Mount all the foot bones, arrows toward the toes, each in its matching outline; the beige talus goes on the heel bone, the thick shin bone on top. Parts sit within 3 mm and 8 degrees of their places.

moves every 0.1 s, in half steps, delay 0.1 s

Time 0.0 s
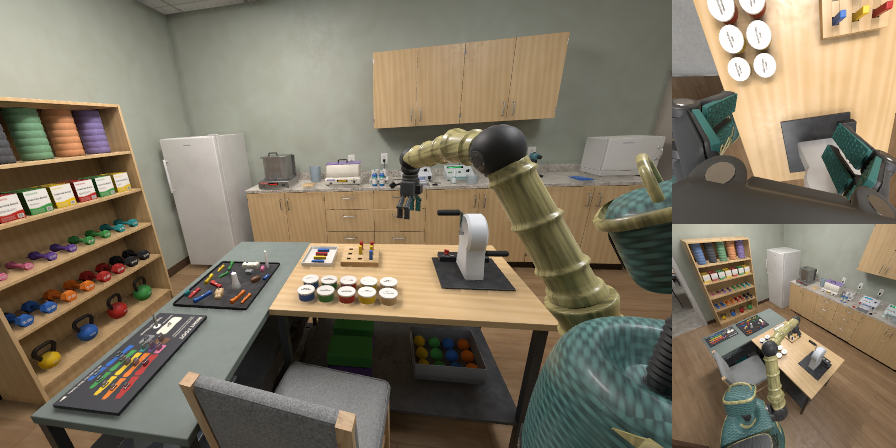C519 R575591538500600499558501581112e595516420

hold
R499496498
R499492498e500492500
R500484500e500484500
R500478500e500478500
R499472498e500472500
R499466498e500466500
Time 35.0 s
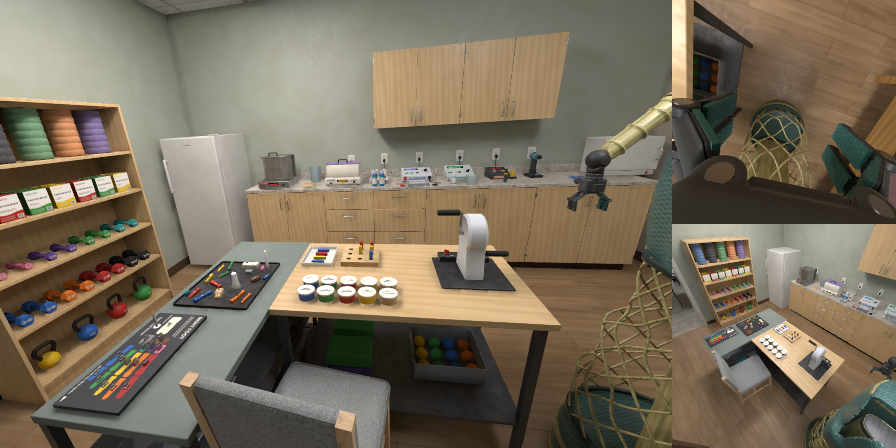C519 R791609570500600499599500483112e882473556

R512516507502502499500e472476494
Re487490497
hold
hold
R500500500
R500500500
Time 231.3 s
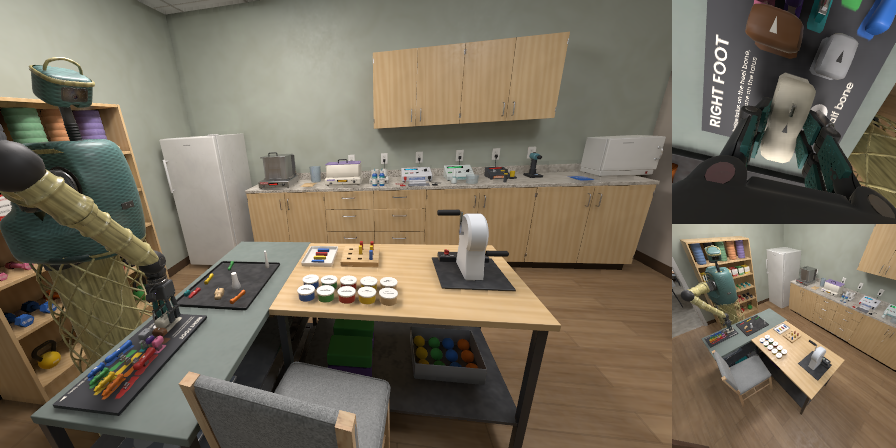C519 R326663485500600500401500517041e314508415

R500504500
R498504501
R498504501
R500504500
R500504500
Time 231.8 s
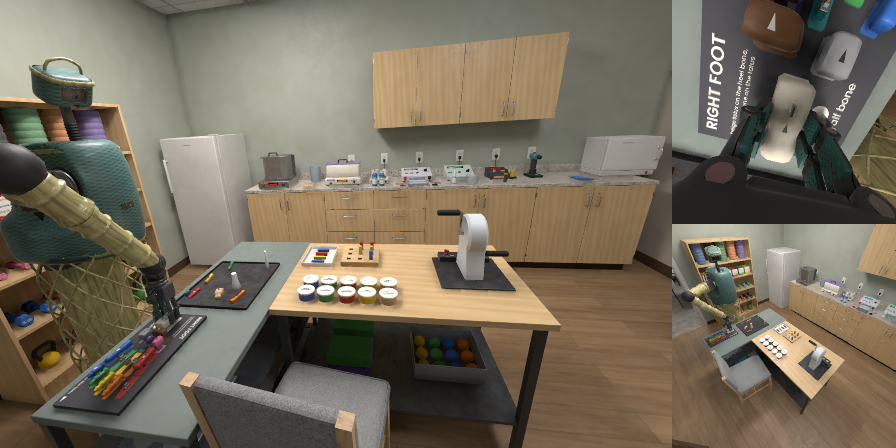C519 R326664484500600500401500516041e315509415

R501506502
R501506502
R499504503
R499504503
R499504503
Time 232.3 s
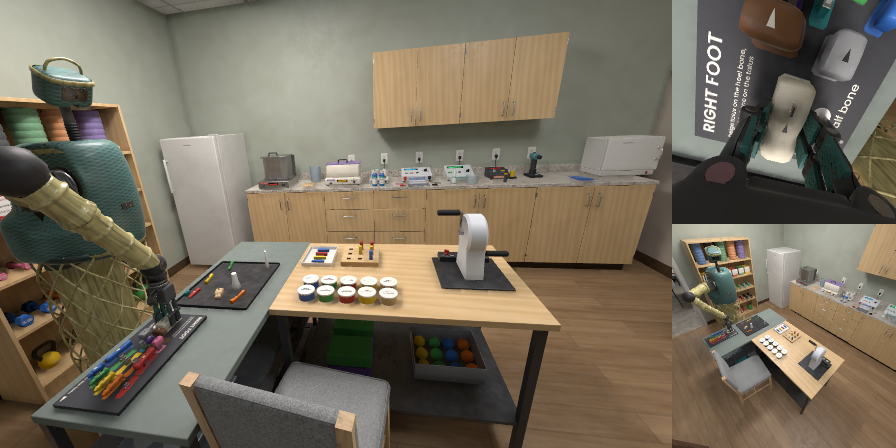C519 R326666484500600500401500517041e316511415

R501502502
R501498502
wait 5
R501500502500500500510
hold
hold
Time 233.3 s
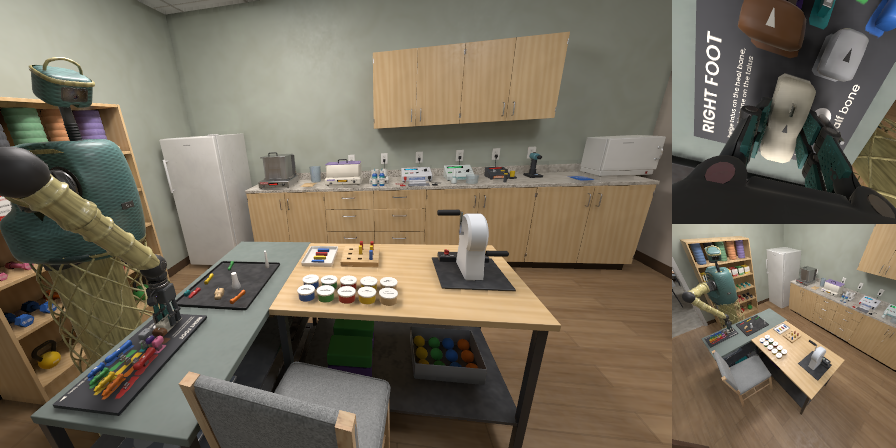C519 R326666484500600500401500517041e316511415

hold
R498492501
R498478501
R500464500
R500450500
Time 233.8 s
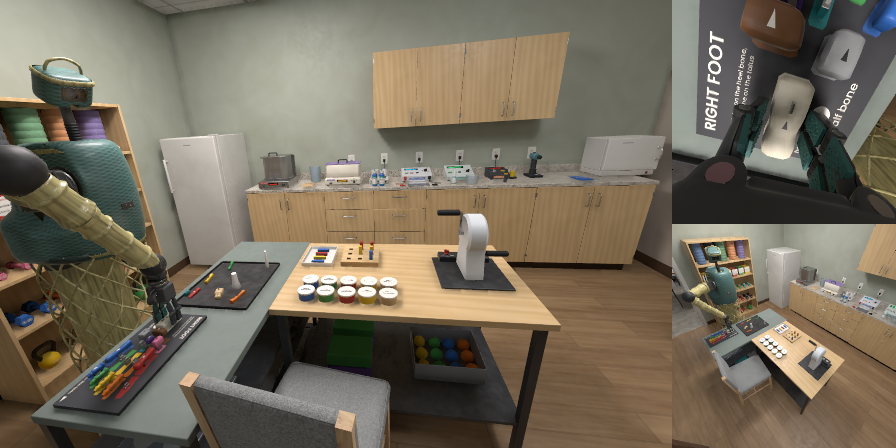C519 R326664485500600500401500516051e315509415

R502446508500498500500
R511454523500494500500
R524468544500490500500
R535480567498486501500e548482561
R543486584498484501500
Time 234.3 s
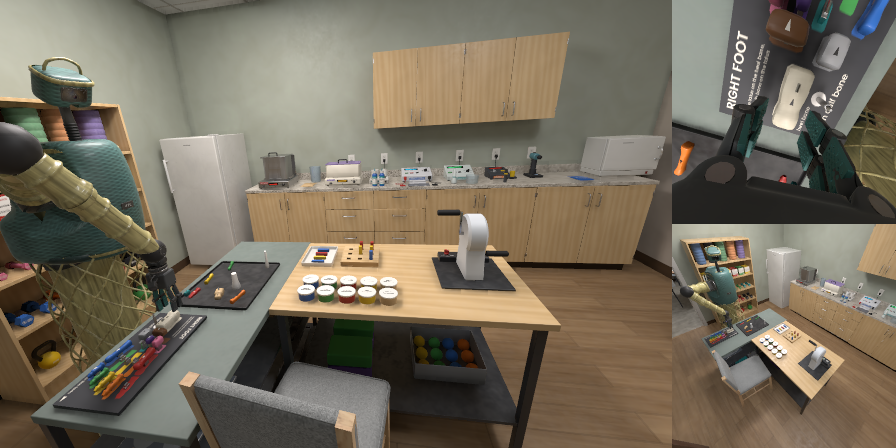C519 R329652489500600500401500512051e315497420

R547490591500482500500
R548496592502480499500
R548500592502480499500
R548504592500480500504
R548510592500480500500e549518581
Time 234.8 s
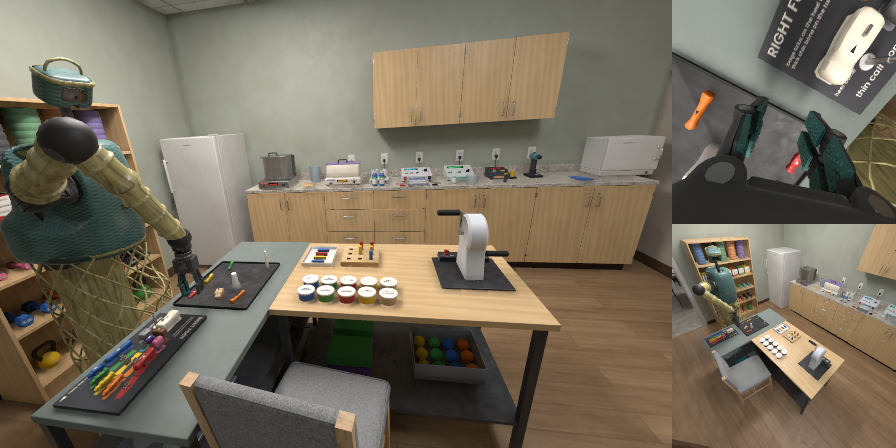C519 R342650514500600500400500495051e332496443

R544518585502482499500
R539526570502486499500
R526530549502490499500
R516528528502494499500
R506524513
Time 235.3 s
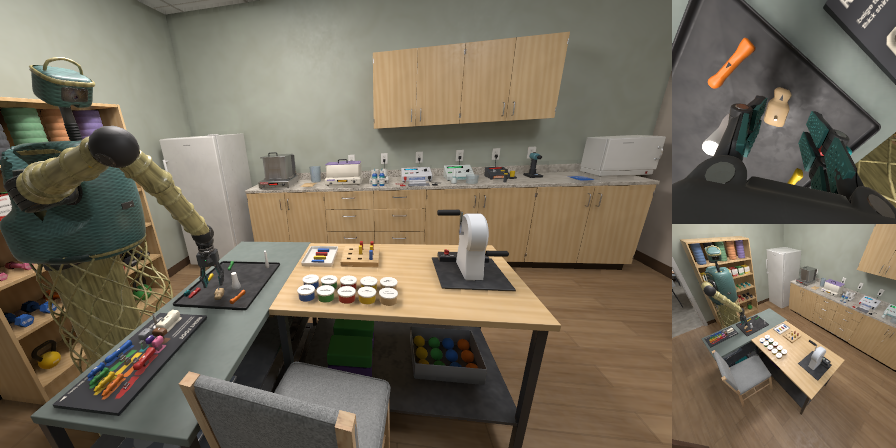C519 R353656534500600500402500480055e343503462

R502516504
R500508500
R500504500
hold
hold
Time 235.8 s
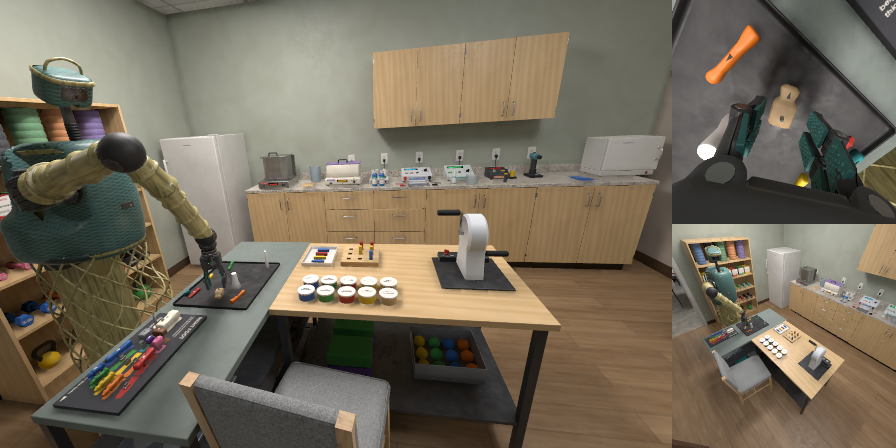C519 R354660536500600500402500479055e345506464

R500498500
hold
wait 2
R503508501500504500500
R504518500500508500500
R502530499
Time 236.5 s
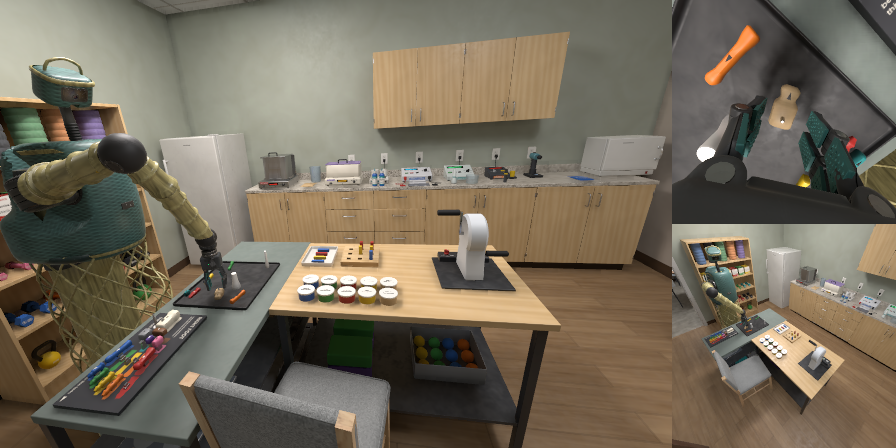C519 R355661536500600500402500481055e345507464

R500538500
R501534502
R501526502
R498518501
R500510500
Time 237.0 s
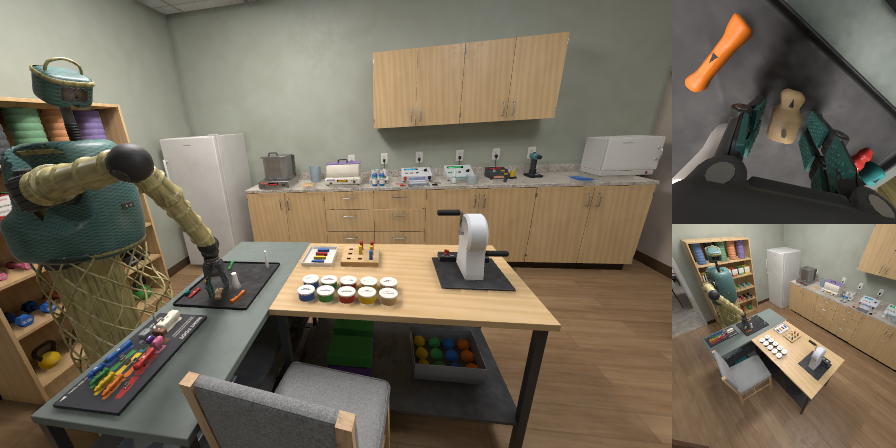C519 R355670536500600500402500482055e348514466

R500504500
hold
hold
R500498500500502500471
hold
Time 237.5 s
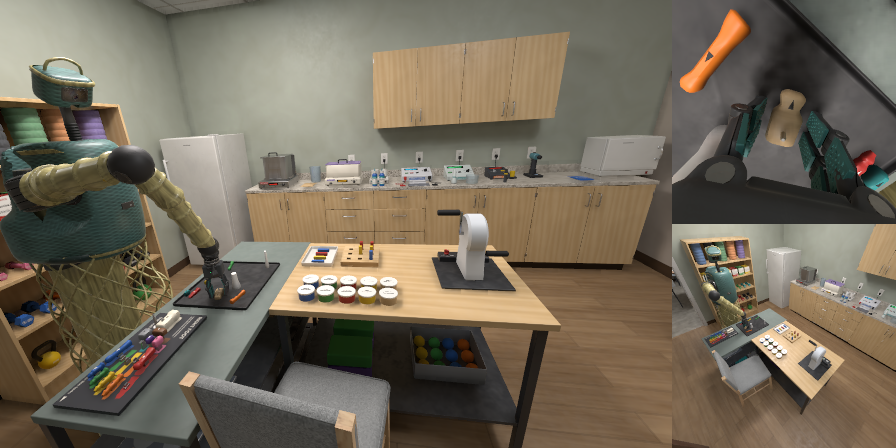C519 R355671536500600500402500482054e348515466

R500500500
hold
R500498500
R500490500
R500478500
R500468500
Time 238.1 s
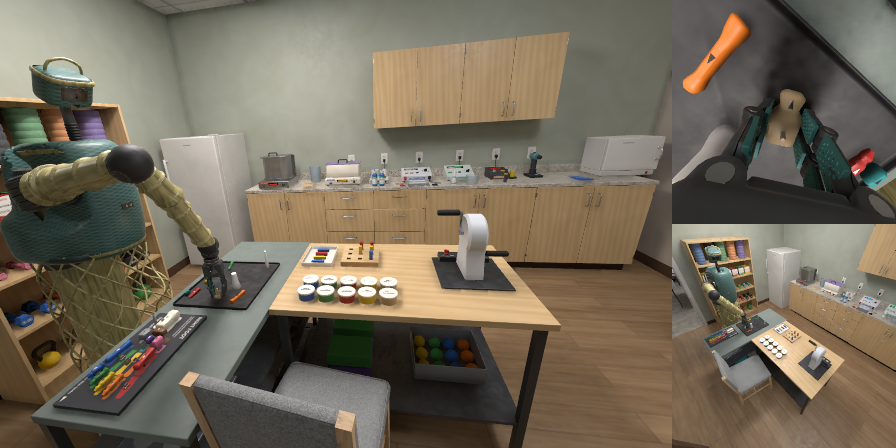C519 R355669536500600500401500483037e348514466

R498464501
R498472501
R501482502
R501490502
hold
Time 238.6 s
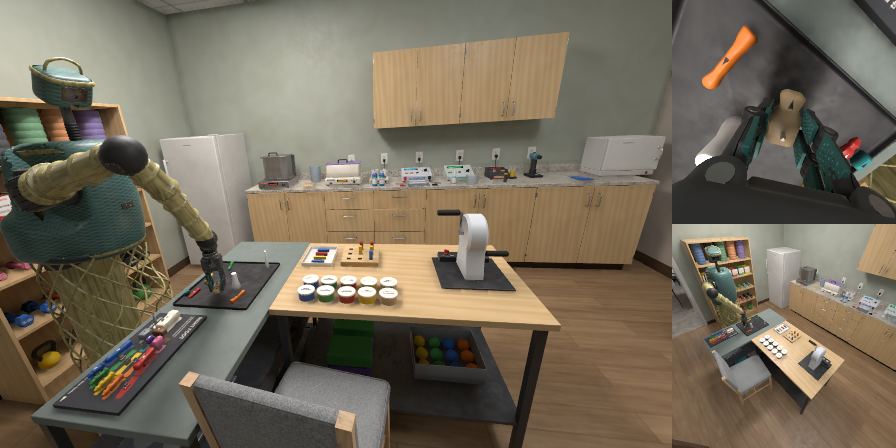C519 R355662536500600500401500483037e346508464

hold
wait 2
R499486498
R496468493
R489454477500504500500
R477448458498506501500
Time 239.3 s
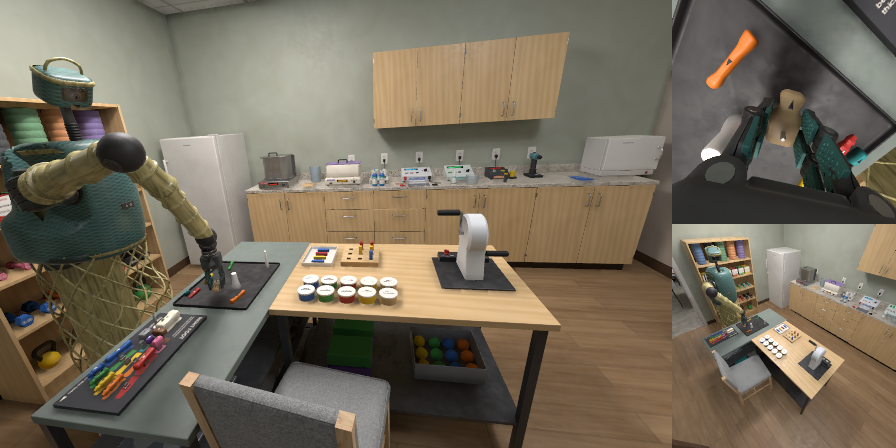C519 R355659535500600500401500483037e344505463

R468454435498510501500
R461464421500514500500
R458478414500514500500
R456488410498514501500
R455494408499516503500e446492417
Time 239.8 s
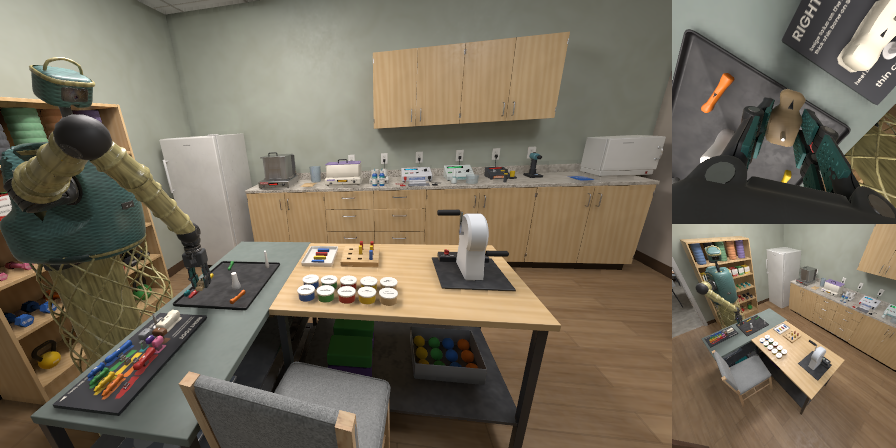C519 R345648517501600500400501493037e333494446

R454498411499516503500e442498415
R453504409500516500500
R456506410499516498500
R459510417498514501500
R464514426498512501500
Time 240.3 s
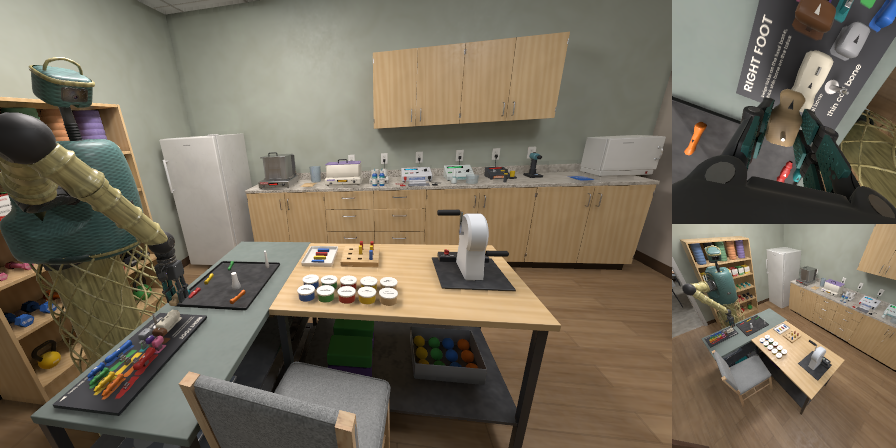C519 R332648492501600501400501508037e316493423

R473518444498510501500
R481520462498506501500
R490518480
R496514493498502501500
hold
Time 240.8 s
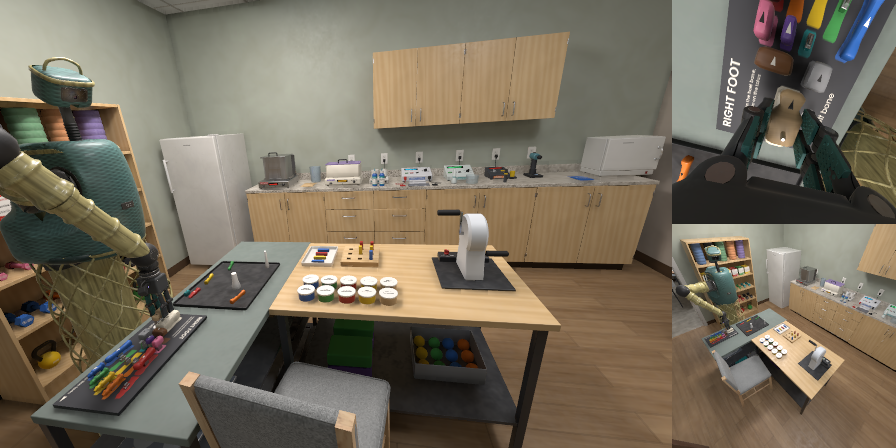C519 R326653479500600500401500516037e307496412

hold
R498498501
hold
hold
hold
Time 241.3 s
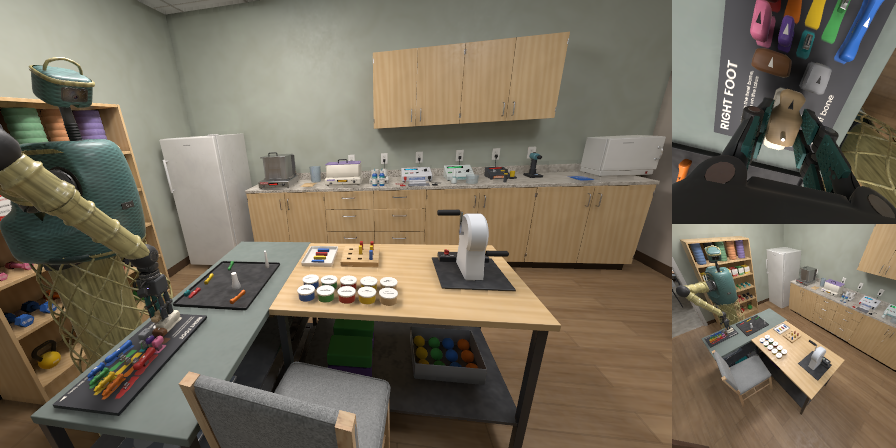C519 R325653478500600500401500516037e307497412

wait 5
R500500500
R500504500
R499506503
R499506503
R498504501
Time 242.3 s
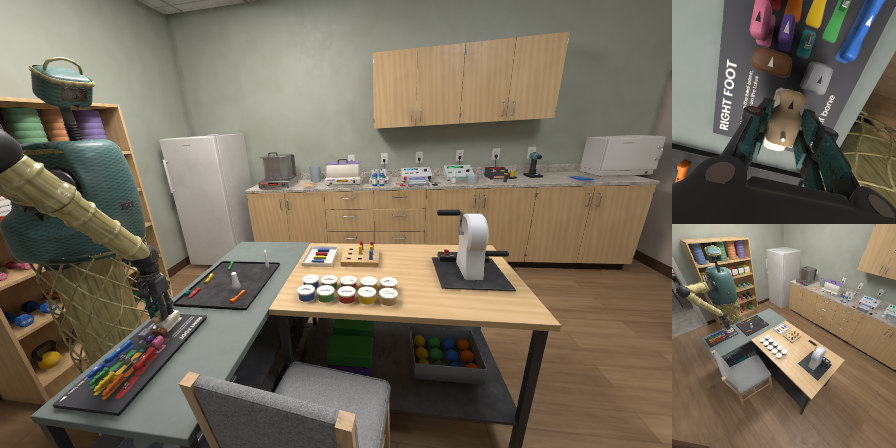C519 R325654479500600500401500516037e308498412

R500504500
R500506500
R501506502
R501504502
R500504500
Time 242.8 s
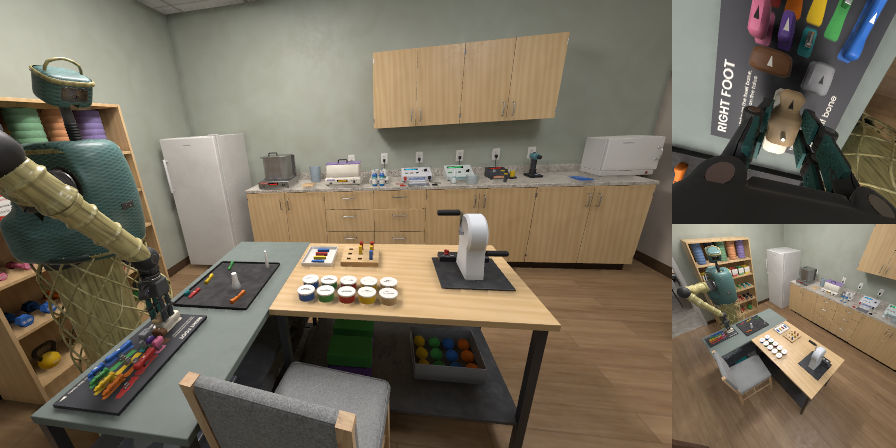C519 R325656479500600500401500516037e308499412

R498504501
R499506503
R501506502
R501506502
hold
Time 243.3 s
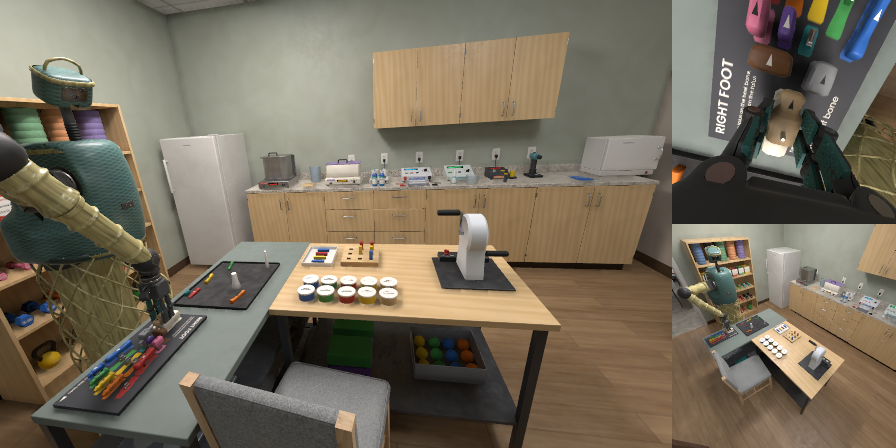C519 R325658479500600500401500516037e309501413

hold
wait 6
R500500500502500499511
hold
hold
hold
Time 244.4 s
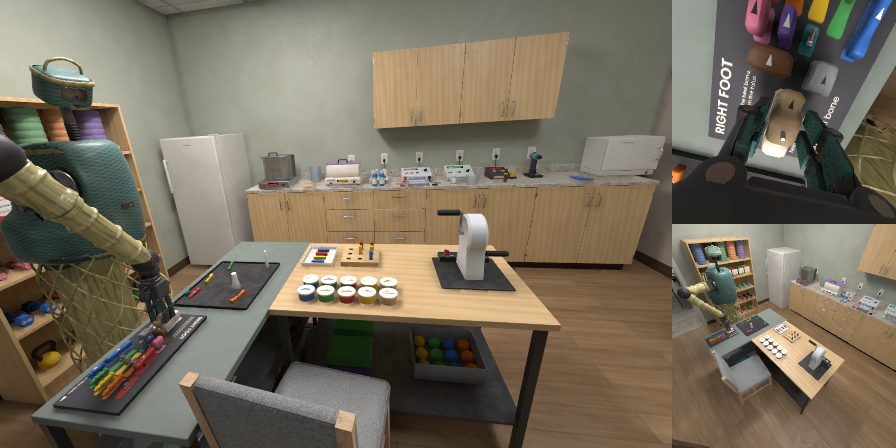C519 R325658479500600500401500517048e309501412

R501490502
R498476501
R498462501
R501450502
R507448514498504501500
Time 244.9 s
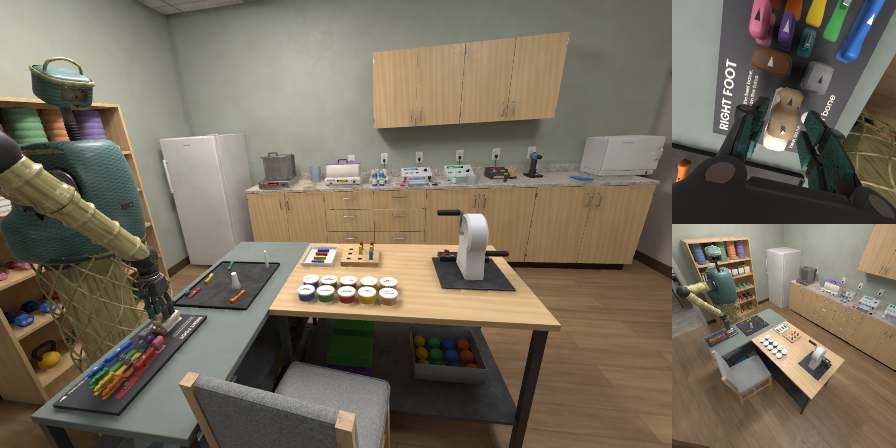C519 R325653478500600500401500516048e307497412

R519456533498512501500
R532468556500522500500
R542478573500530500500
R546486584500534500500
R549492590500534500500
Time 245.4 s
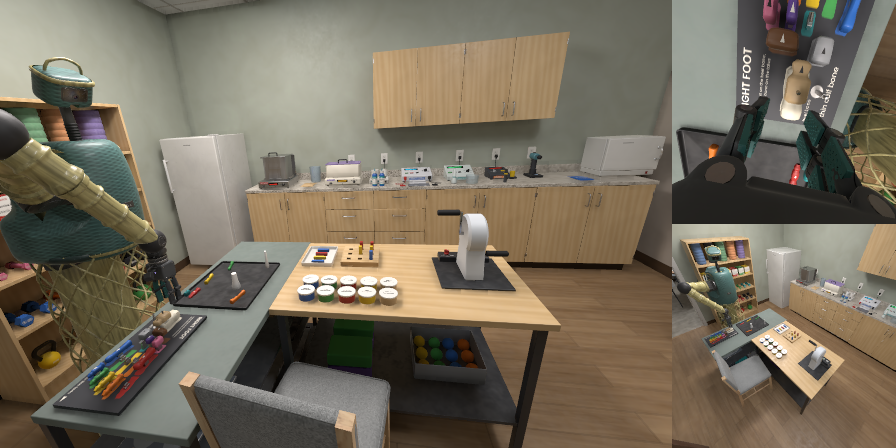C519 R332643490500600500405500532048e311489420

R550494589502534499500
R550496589502536499500
R549498587502536499495e551522558
R550500589502534499500e550524560
R550502589502534499500
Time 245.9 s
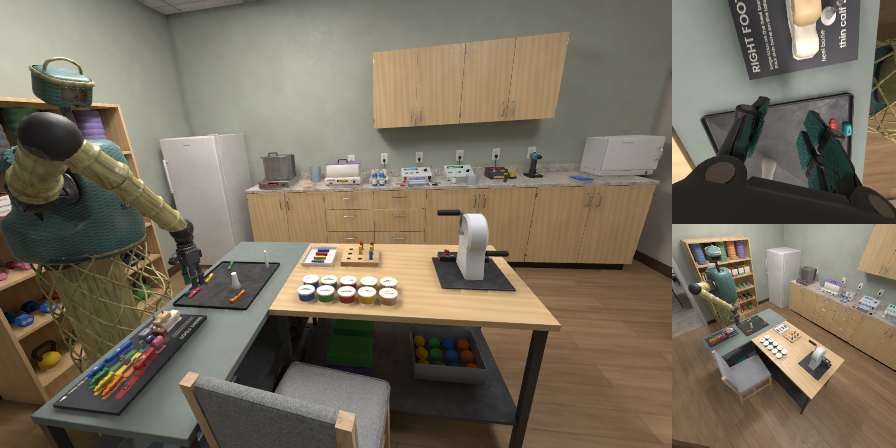C519 R346641514500600500421500562047e327494437

R550504589502534499500
R549506587502534499500
R549510587501536497500
R543516579499532498500
R537520566500526500500
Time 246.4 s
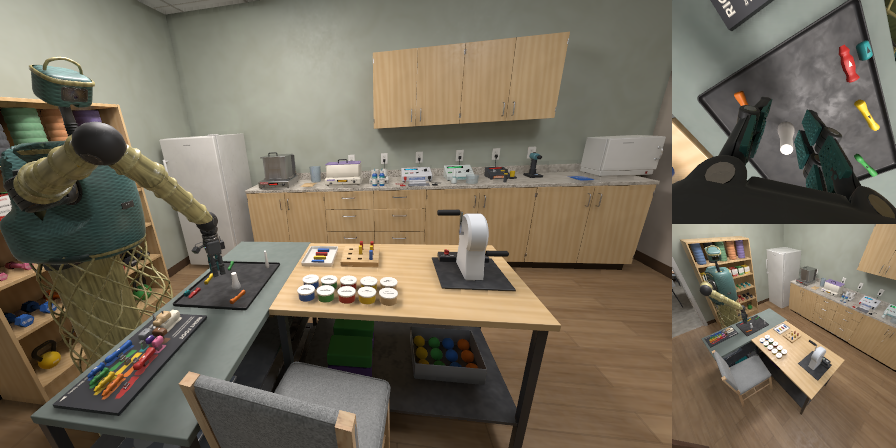C519 R360643538500600500446500584043e340500456

R527522547502518499500
R516520528502510499500
R506516513502506499500
R504512505
R501508502
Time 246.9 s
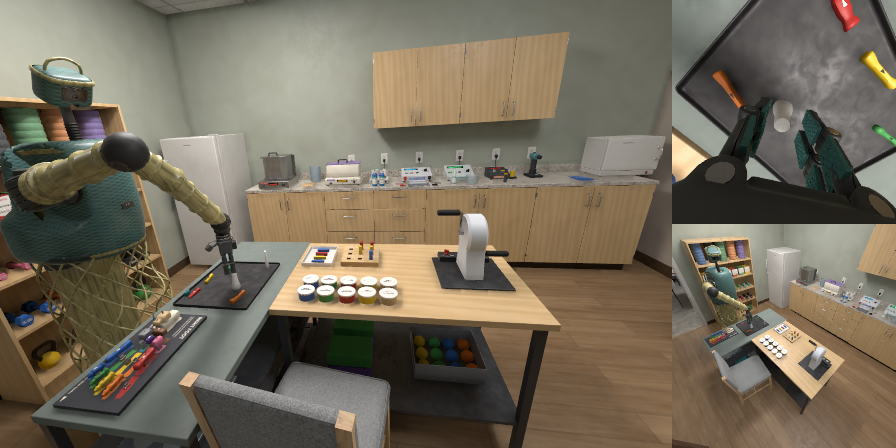C519 R367648550499600500461500592043e346506467

hold
hold
hold
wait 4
R509502505
R515508508
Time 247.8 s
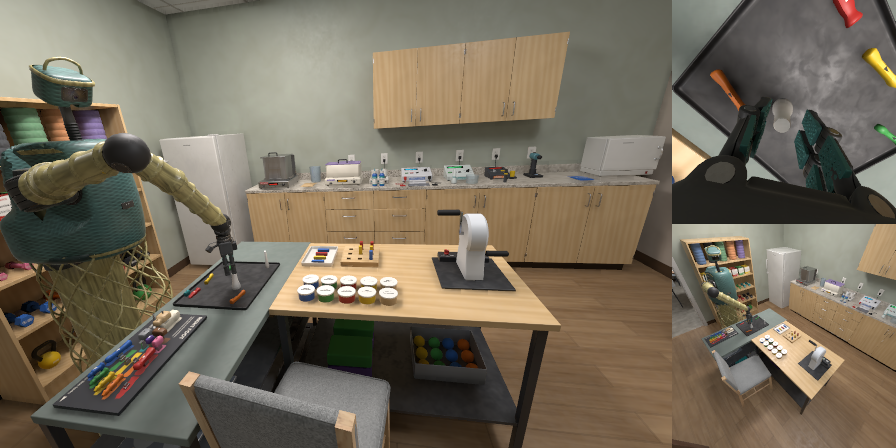C519 R367649550500600500461500592043e346507467

R512524507
R506538504
R500538500
R498530501
R500520500
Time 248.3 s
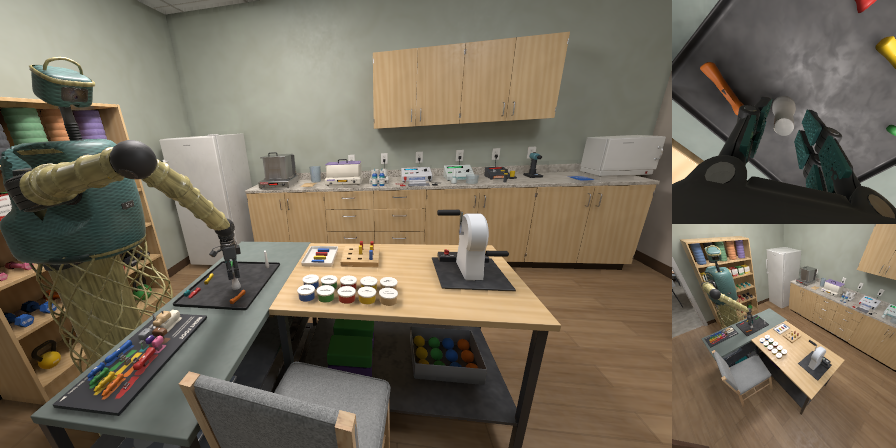C519 R369656551499600500461500592043e348513470

R500512500
hold
R498502501
R500500500500500500468
R500500500
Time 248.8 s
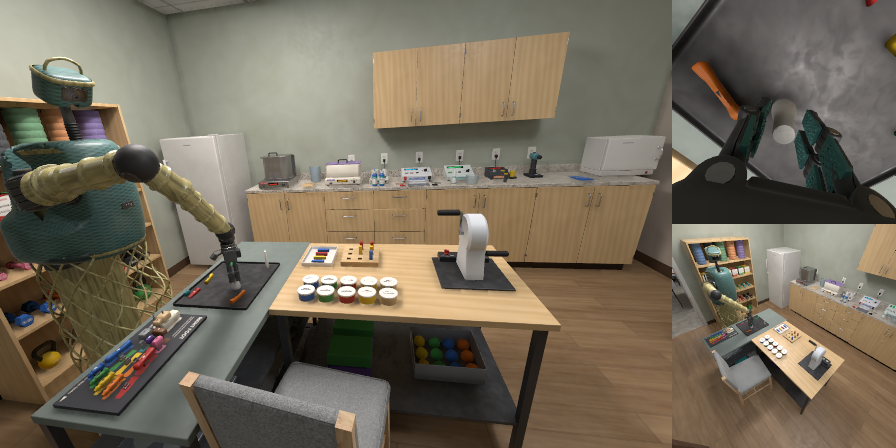C519 R369660551500600500461500592043e349515471

hold
hold
R500498500
R498490501
R498478501
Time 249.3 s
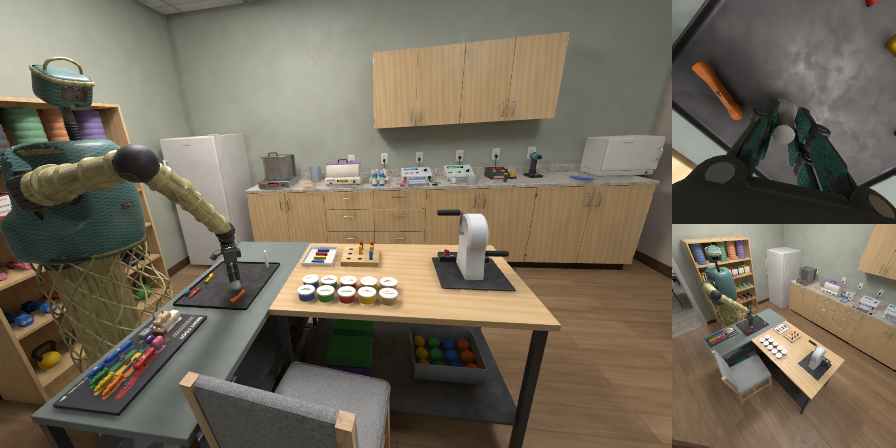C519 R369659551500600500461500592023e349515470

R500468500
R500464500
R500470500
R501480502
R501490502
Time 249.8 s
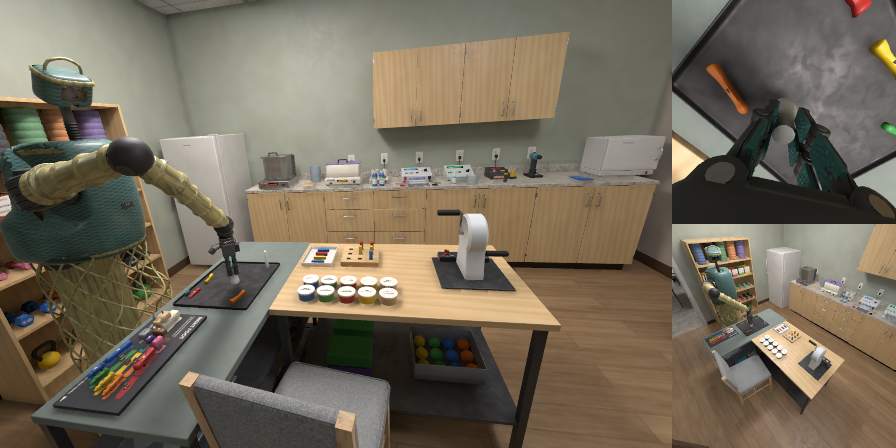C519 R369652551500600500461500592023e347509469

hold
hold
R499484498
R496466497
R492444488500504500500
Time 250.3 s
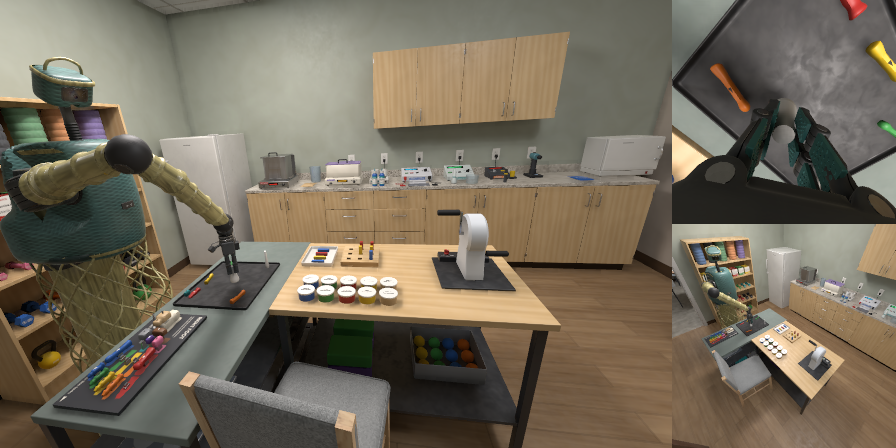C519 R369648551500600500460500592023e347508468

R485432474500506500500
R473428453500510500500
R461436434498514501500
R454452425498516501500
R451468417499518503500
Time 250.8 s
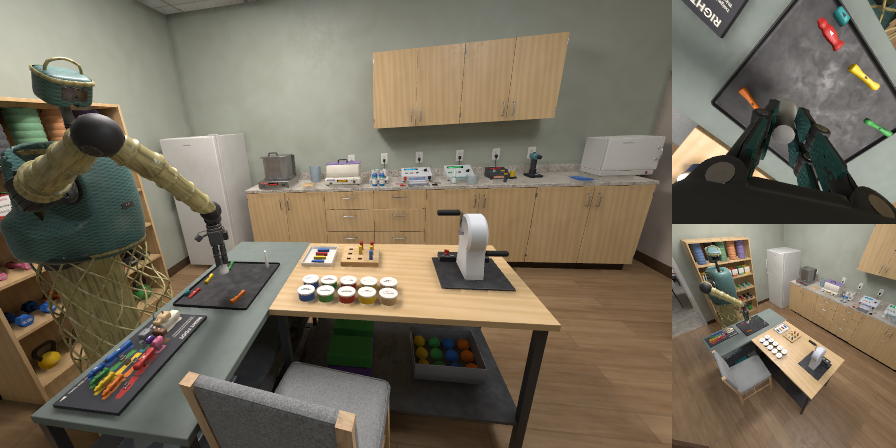C519 R362631539501600500469500595023e338493456

R449480414501520502500
R447488410500520500500
R447494410498520501500
R448498412498520501500
R448502412498520501500
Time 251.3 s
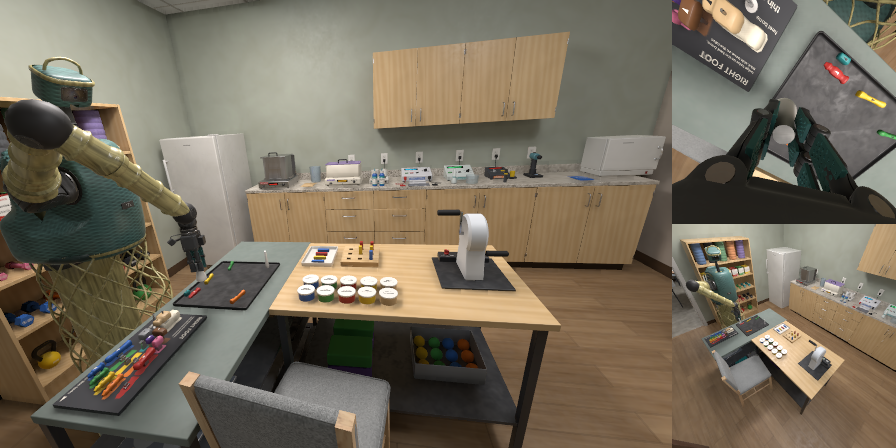C519 R347627515501600501487499599023e322486435

R447502410498520501500
R445504411498522501500
R446508413498520501500e424510422
R451512417498518501500
R456518424498518501500
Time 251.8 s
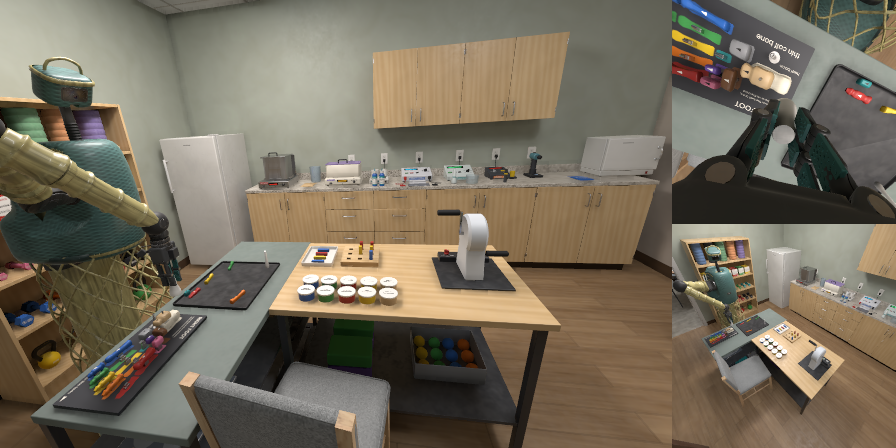C519 R332628491501600500507500600023e302486414

R467520443498514501500
R477522462498508501500
R489520481498504501500
R496516493
hold
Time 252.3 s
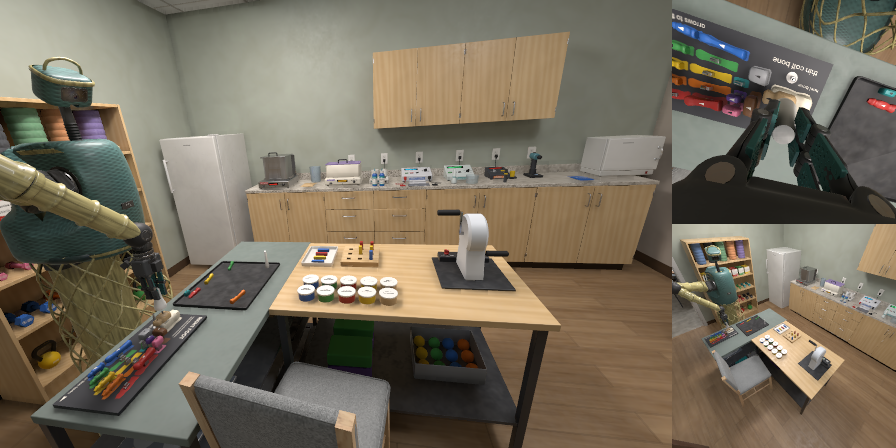C519 R325634479500600500516500599023e290490402

hold
hold
hold
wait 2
R501502502
R500504504
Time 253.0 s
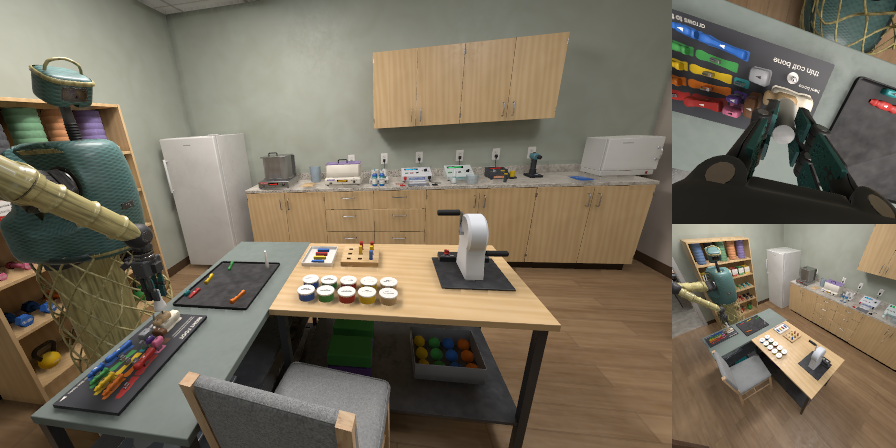C519 R325634479500600500516500599023e291491402

R500504504
R499504503
R500506500
R500506500
R498506501
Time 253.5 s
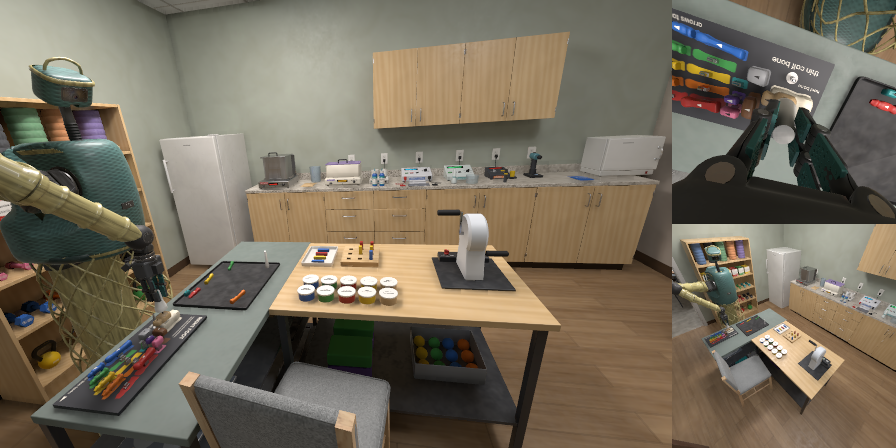C519 R325636479500600500516500599023e292492403

R499504503
R501504502
R500504500
R498506501
R499508503
